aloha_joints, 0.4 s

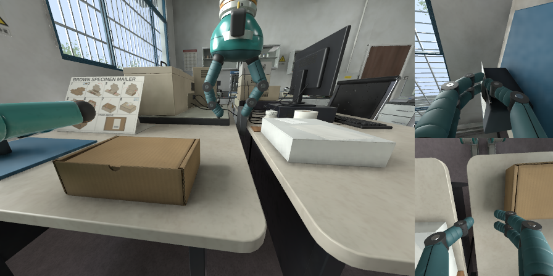R joints 114 40 -64 98 93 -101 -7, 473 -6 156, 1 -1 -100, -1 100 -1, 35, tips 0 -26 146, 12 26 147, -12 25 147. L joints 65 49 -12 49 -33 -100 93, 528 696 91, -27 95 -15, 3 -15 -99, 0, tips 0 8 146, 12 -7 147, -12 -7 147. Torso joints 372. Base. Head 7 18. Camera 186 11 187, 94 11 -31, 12 -99 0
[1.136, 0.861, -0.213, 0.848, -0.574, -1.754, 1.616, 0.00, 0.000, 0.008, 0.146, 0.012, -0.007, 0.147, -0.012, -0.007, 0.147, 1.985, 0.703, -1.110, 1.718, 1.616, -1.754, -0.121, 0.28, 0.000, -0.026, 0.146, 0.012, 0.026, 0.147, -0.012, 0.025, 0.147, 0.372, 0.000, 0.000, 0.000, 0.119, 0.320]

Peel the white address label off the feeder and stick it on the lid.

[1.197, 0.906, -0.207, 0.893, -0.578, -1.788, 1.513, 0.00, 0.000, -0.001, 0.141, 0.012, 0.000, 0.143, -0.012, 0.002, 0.143, 1.985, 0.703, -1.110, 1.718, 1.616, -1.754, -0.121, 0.28, 0.000, -0.027, 0.146, 0.012, 0.025, 0.146, -0.012, 0.025, 0.147, 0.372, 0.000, 0.000, 0.000, 0.118, 0.318]
